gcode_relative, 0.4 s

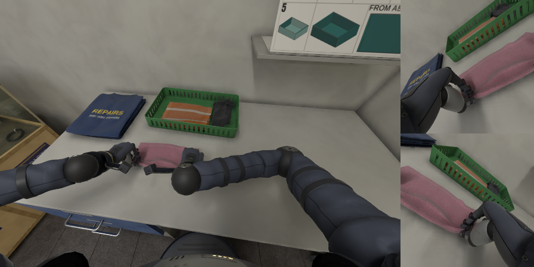R 407 50 412, 15 7 -99, 98 -11 14, 2, tips 16 33 124, 22 50 125, 8 50 125, -12 47 122, -28 49 109. L 432 261 410, 13 -10 -99, -98 12 -14, 3, tips 17 -32 125, 22 -50 125, 9 -51 125, -12 -47 122, -28 -49 109. Base. Head 0 49. Camera 128 0 923, 66 0 -75, 0 -100 0

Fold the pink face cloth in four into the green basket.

T1 G91 G1 X-5.3 Y0.5 Z-0.8 A0.3 B0.9 C0.0 S0.0
T2 G91 G1 X-3.6 Y1.0 Z-0.2 A0.2 B0.9 C0.0 S0.0
